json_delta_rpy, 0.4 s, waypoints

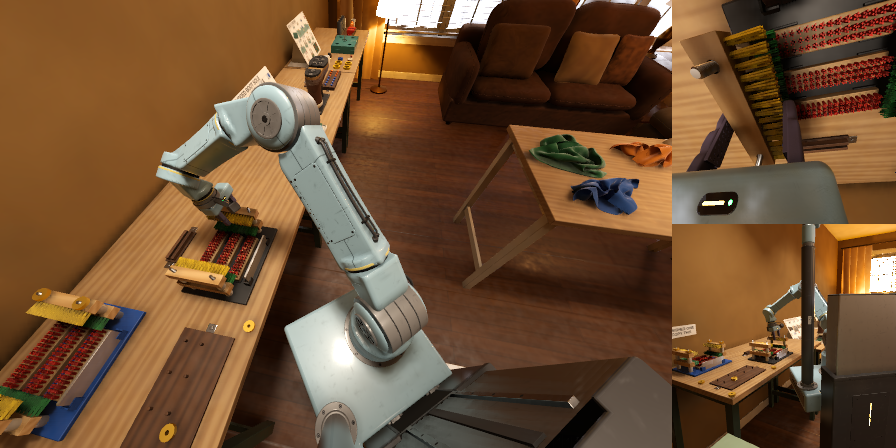R 524 249 917, -12 -15 -98, -78 63 -1, 56. Camera 4 150 1466, 52 -28 -81, -47 -88 0

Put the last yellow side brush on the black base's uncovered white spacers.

{"arm": {"position": {"x": -0.2, "y": 0.1, "z": -1.0}, "rotation": {"roll": -0.3, "pitch": 0.0, "yaw": 0.0}, "grip": 0.92}}
